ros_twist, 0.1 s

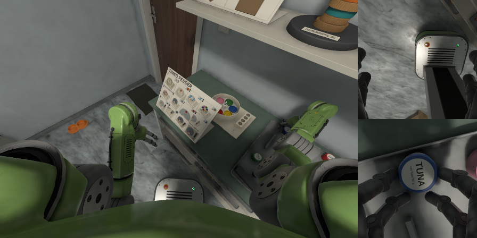R 484 -668 32, 8 -12 -99, -83 -55 0, 47, tips 18 -31 147, 18 33 147, -18 18 147, -18 -17 147. L 325 211 129, 0 0 -100, 0 -100 0, 126, tips 18 74 147, 18 -74 147, -18 -74 147, -18 74 147. Base. Camera 101 2 731, 53 3 -85, 6 -100 0

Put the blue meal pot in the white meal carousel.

right_twist: {linear: {x: 0.004, y: 0.000, z: 0.023}, angular: {x: 0.00, y: 0.00, z: 0.00}}
right_gripper: {position: 0.029}
right_thumb: {thumb_x: 0.000, thumb_y: 0.088, thumb_z: -0.035}
right_index: {index_x: 0.000, index_y: -0.121, index_z: -0.049}
right_middle: {middle_x: 0.000, middle_y: -0.117, middle_z: -0.052}
right_ring: {ring_x: 0.000, ring_y: 0.117, ring_z: -0.052}
left_twist: {linear: {x: 0.000, y: 0.000, z: 0.000}, angular: {x: 0.00, y: 0.00, z: 0.00}}
left_gripper: {position: 0.126}
left_thumb: {thumb_x: 0.000, thumb_y: 0.000, thumb_z: 0.000}
left_index: {index_x: 0.000, index_y: 0.000, index_z: 0.000}
left_middle: {middle_x: 0.000, middle_y: 0.000, middle_z: 0.000}
left_ring: {ring_x: 0.000, ring_y: 0.000, ring_z: 0.000}
cmd_vel: {linear: {x: 0.000, y: 0.000}, angular: {z: 0.00}}
